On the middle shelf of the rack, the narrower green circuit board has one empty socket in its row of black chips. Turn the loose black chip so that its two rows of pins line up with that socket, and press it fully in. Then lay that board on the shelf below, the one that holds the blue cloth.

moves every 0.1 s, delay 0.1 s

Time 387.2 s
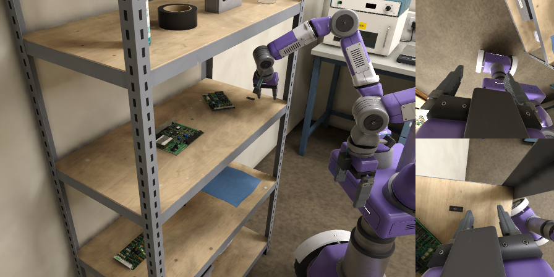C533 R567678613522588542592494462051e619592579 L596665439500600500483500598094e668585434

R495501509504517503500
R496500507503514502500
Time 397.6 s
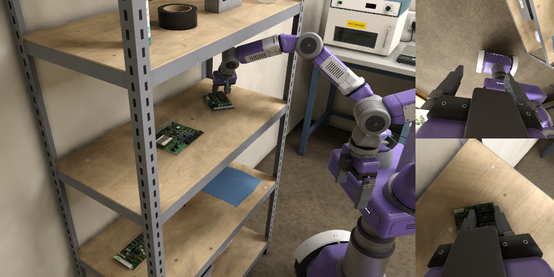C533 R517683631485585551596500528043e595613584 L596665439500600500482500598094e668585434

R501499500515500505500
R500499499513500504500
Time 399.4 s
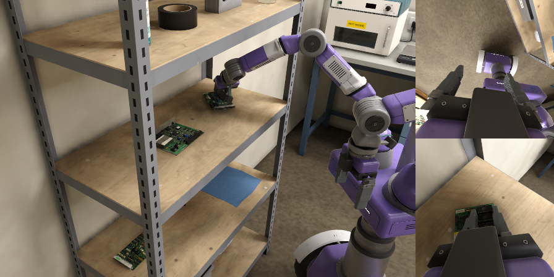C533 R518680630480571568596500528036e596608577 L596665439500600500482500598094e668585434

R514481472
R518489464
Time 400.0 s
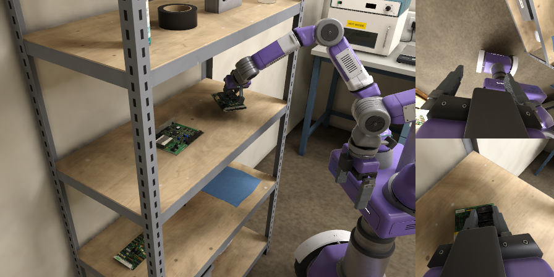C533 R528672609479570568596500529036e606597572 L596665439500600500482500598094e668585434

R522500449
R522500449
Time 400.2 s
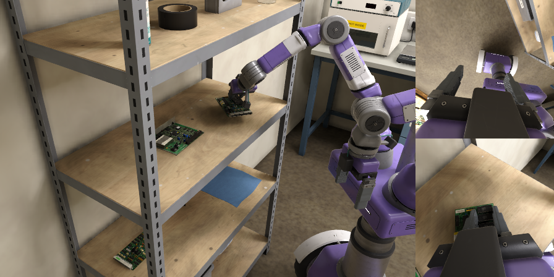C533 R533672598479570568596500529036e609594570 L596665439500600500482500598094e668585434

R523500448
R523500448
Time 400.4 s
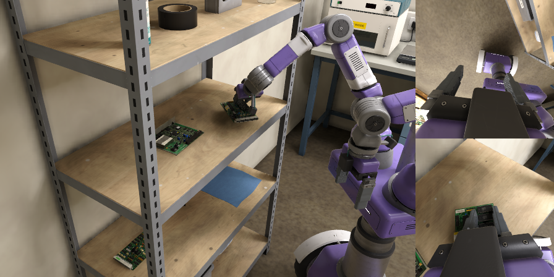C533 R537672587479570568596500529036e610593567 L596665439500600500482500598094e668585434

R522500449
R522500449
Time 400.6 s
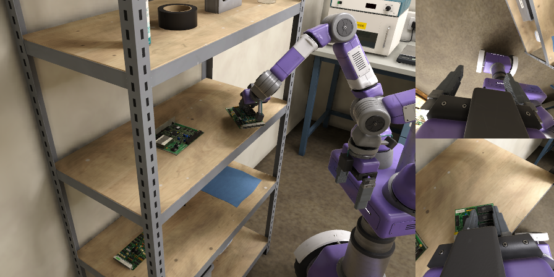C533 R542672576479570568596500529036e611591564 L596665439500600500482500598094e668585434

R522500449
R521502450
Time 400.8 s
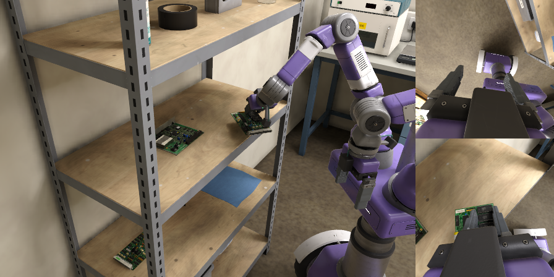C533 R547672565480570568596500529036e611591560 L596665439500600500482500598094e668585434

R520504452e491503482
R518508455
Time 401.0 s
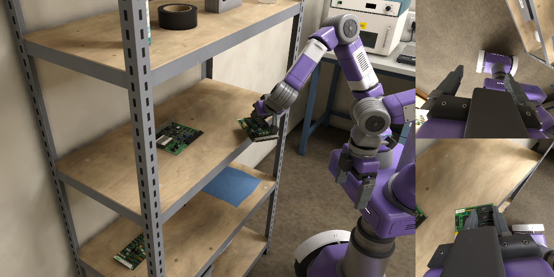C533 R551672554480570568596500529036e610591556 L596665439500600500482500598094e668585434

R515513460499499499500
R512518464
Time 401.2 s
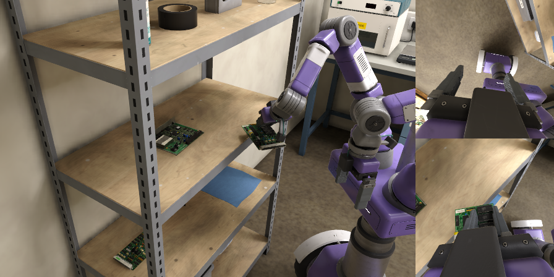C533 R555674544480570568596500528036e608592552 L596665439500600500482500598094e668585434

R509525468
R506531473500499500500
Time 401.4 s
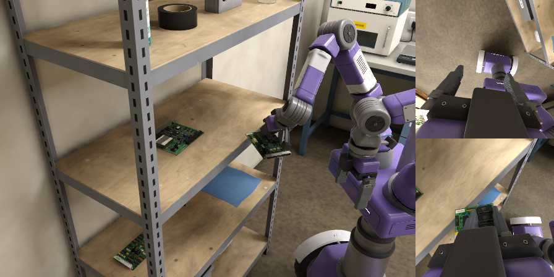C533 R558678536480571568596499530036e605593547 L596665439500600500482500598094e668585434

R502537478
R499542483499499500500
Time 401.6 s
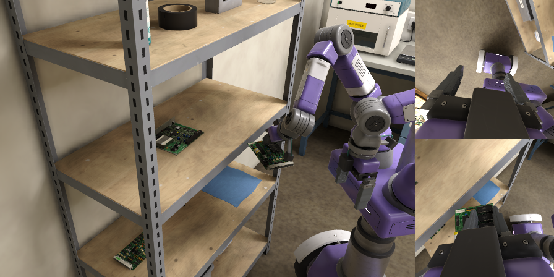C533 R559684530479570568595499530036e601596541 L596665439500600500482500598094e668585434

R497547486499498501500
R495551489
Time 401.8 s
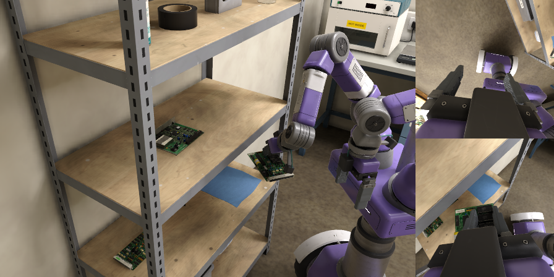C533 R559696526479570568595499531036e594604533 L596665439500600500482500598094e668585434

R494553491499498500500e476534479
R494554491e477537481
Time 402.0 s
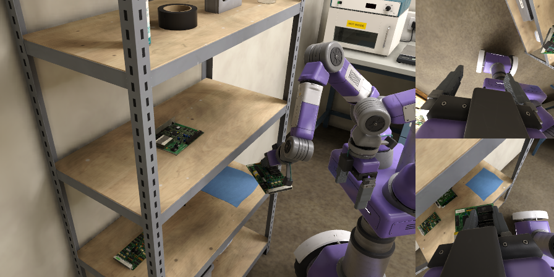C533 R558704524477570567595500532036e592607530 L596665439500600500482500598094e668585434

R494554491499498500500e481539479
R494553492e484541479
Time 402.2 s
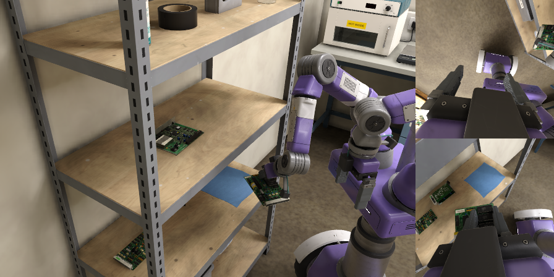C533 R557716522477571567595500533036e587615526 L596665439500600500482500598094e668585434

R494553492500498500500e486542480
R493553491499498500500e488544482
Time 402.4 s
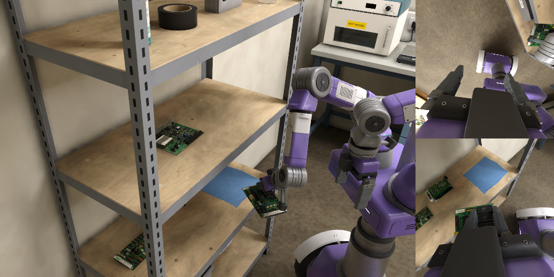C533 R555728521476570567594500533036e583624521 L596665439500600500482500598094e668585434

R493552492499498500500
R491551494499497500500
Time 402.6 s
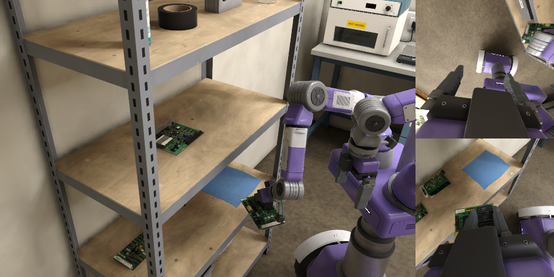C533 R554739519476570567594499535036e580634517 L596665439500600500482500598094e668585434

R488547497499496500500
R485542502499496500500
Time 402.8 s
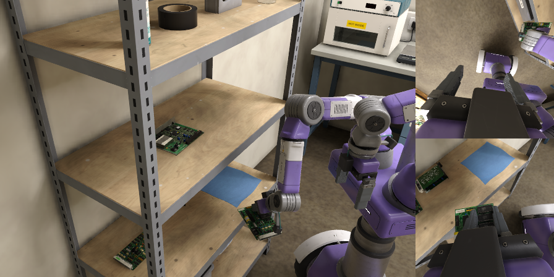C533 R552751517475570566593499536036e579644513 L596665439500600500482500598094e668585434

R480536506499495501500
R476532510499493501500
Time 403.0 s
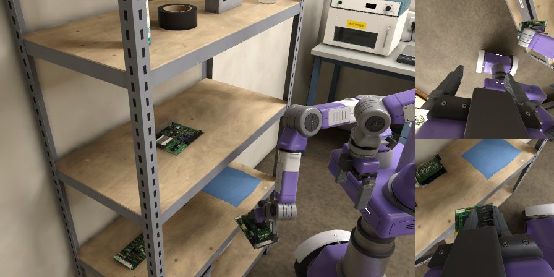C533 R549760518473571565592499539036e578653512 L596665439500600500482500598094e668585434

R471527514499492500500e494525511 Le500500500
R467522519500491500500e493522516
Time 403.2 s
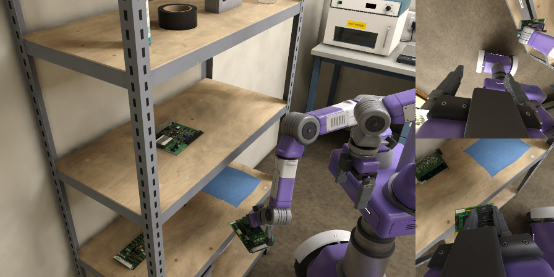C533 R544767520469571564590500543036e578659512 L596665439500600500482500598094e668585434

R463517524500490500500e493516518
R460512528499489500500
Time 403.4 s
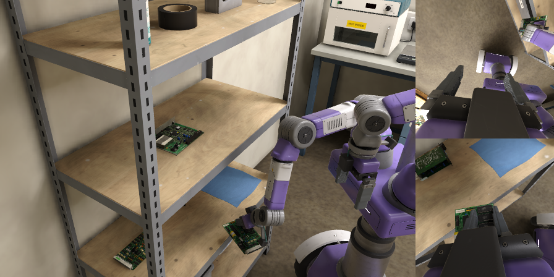C533 R537772524466571562587500549036e576664516 L596665439500600500482500598094e668585434

R457508530499488500500
R455507531499488500500
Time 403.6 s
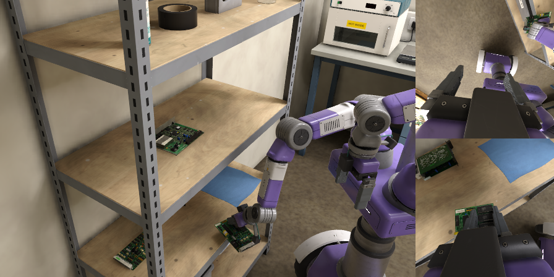C533 R529775530461571559583499555036e575667520 L596665439500600500482500598094e668585434

R455507532500488500500
R456507532500488500500
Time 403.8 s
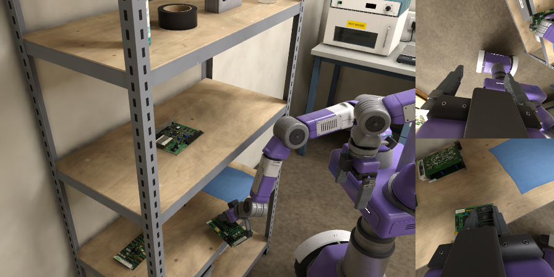C533 R519777537456571555578500563036e573669525 L596665439500600500482500598094e668585434

R458507530499488500500
R461508528499489501500
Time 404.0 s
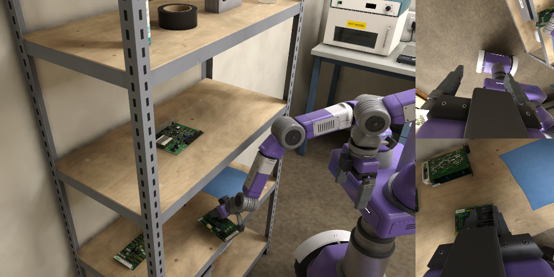C533 R509779544452571551572499569036e573673530 L596665439500600500482500598094e668585434

R469511522500492501500
R479515514500495500500
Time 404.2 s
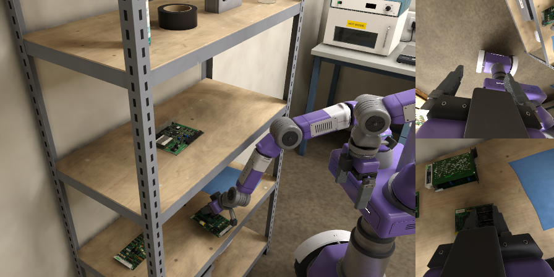C533 R501780550447571547566500575036e572677535 L596665439500600500482500598094e668585434

R489514506499497500500
R496510502
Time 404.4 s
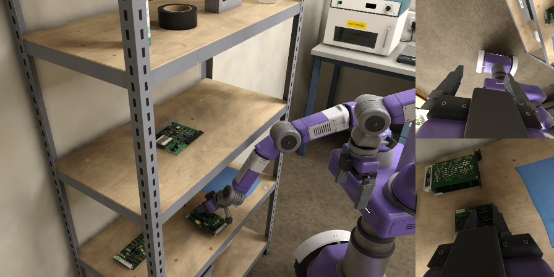C533 R496784553445571545563499577036e574684538 L596665439500600500482500598094e668585434

R499505499
hold
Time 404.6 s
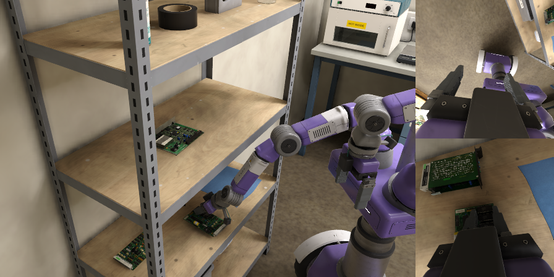C533 R495786554445571544562500578036e575688539 L596665439500600500482500598094e668585434

R501500500
hold
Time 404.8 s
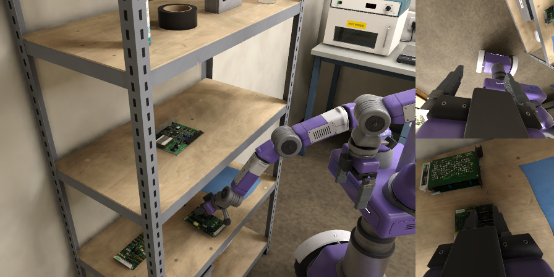C533 R495787554445571544562500578036e575688539 L596665439500600500482500598094e668585434

hold
hold
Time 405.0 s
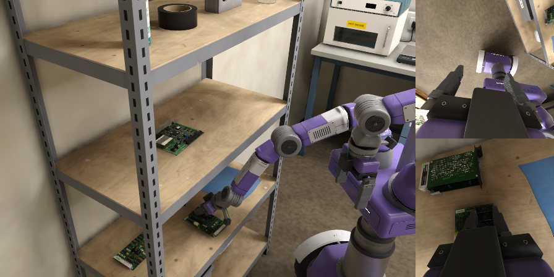C533 R495787554445571544562500578036e575688539 L596665439500600500482500598094e668585434

R500502500
R500505500
R500506500
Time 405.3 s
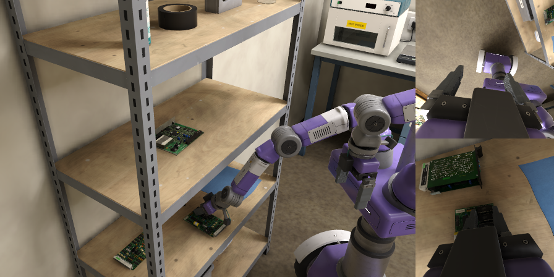C533 R495787554445571544562500578036e575689539 L596665439500600500482500598094e668585434

R500505499
R500505499
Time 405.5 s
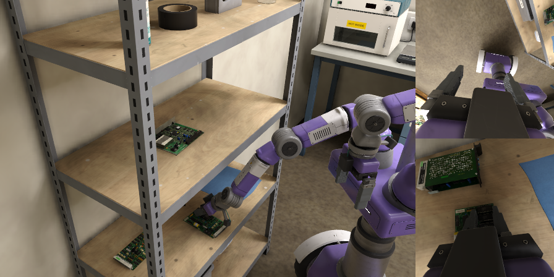C533 R495788554445571544562500578036e576690539 L596665439500600500482500598094e668585434

R501506499
R500500500
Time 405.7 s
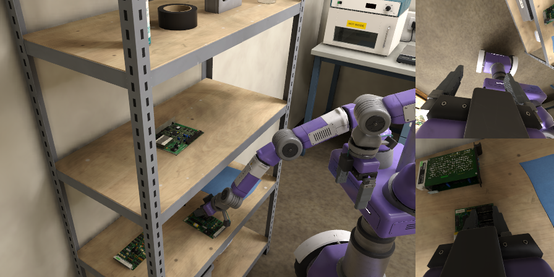C533 R495789554445571544563500578036e576692539 L597665439500600500482500598094e668585434

R501500500
hold
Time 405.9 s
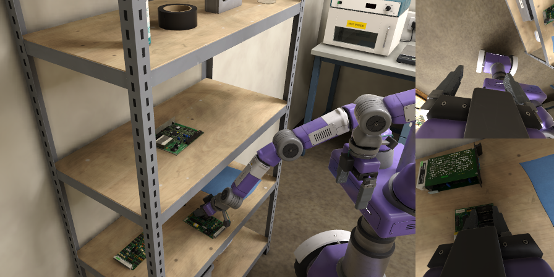C533 R495789554445571544562500578036e576692539 L597665439500600500482500598094e668585434

hold
hold
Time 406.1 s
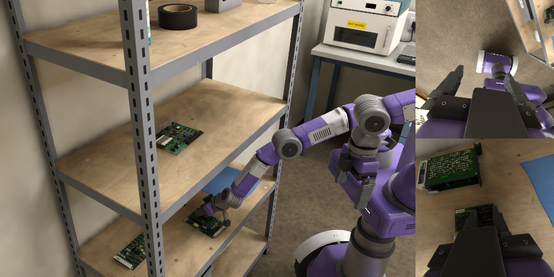C533 R495789554445571544562500578036e576691539 L596665439500600500482500598094e668585434

hold
R500500500500500500513
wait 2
